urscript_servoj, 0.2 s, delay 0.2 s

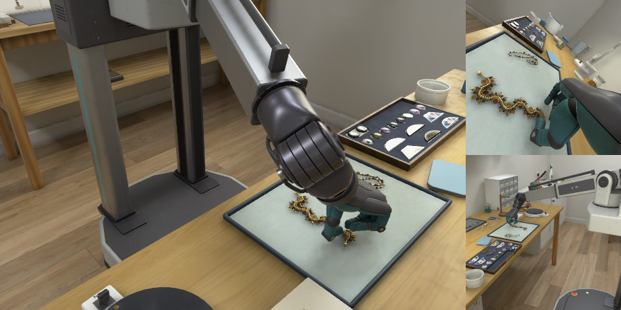R joints 22 72 283 39 -81 -108, 738 -156 767, 1 3 -100, 24 97 3, 13, tips 17 25 103, 18 70 105, 7 36 87, -9 31 78, -18 32 70. Torso joints 697. Base. Camera 973 -639 1234, -62 57 -53, 67 74 0
servoj([0.3869, 1.2605, 0.283, 0.6828, -1.4132, -1.8774])
rq_move(219)
set_thumb([0.017, 0.025, 0.103])
set_index([0.018, 0.070, 0.105])
set_middle([0.007, 0.036, 0.087])
set_ring([-0.009, 0.031, 0.078])
set_little([-0.018, 0.032, 0.070])
set_torso([0.697])
set_base([0.000, 0.000, 0.0000])

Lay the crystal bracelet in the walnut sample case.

servoj([0.3857, 1.2573, 0.284, 0.6833, -1.4099, -1.8784])
set_middle([0.006, 0.035, 0.086])
set_ring([-0.009, 0.031, 0.077])
set_base([0.000, 0.000, -0.0001])
